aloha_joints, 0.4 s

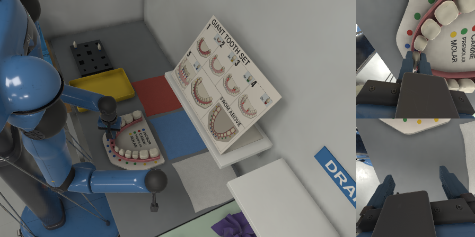R joints 27 -11 117 21 -114 -106, 340 -264 138, 2 36 -93, 100 -5 0, 94. L joints -41 -16 112 0 -96 105, 273 47 69, 0 0 -100, 90 -44 0, 15. Torso joints 772. Base. Camera 163 -695 1252, 30 50 -81, 92 -38 10
[-0.719, -0.275, 1.947, 0.000, -1.674, 1.834, 0.16, 0.464, -0.184, 2.041, 0.367, -1.983, -1.854, 1.00, 0.772, 0.000, 0.000, 0.000]

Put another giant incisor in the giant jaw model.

[-0.719, -0.274, 1.907, 0.000, -1.634, 1.834, 0.00, 0.464, -0.184, 2.041, 0.367, -1.983, -1.854, 1.00, 0.772, 0.000, 0.000, 0.000]
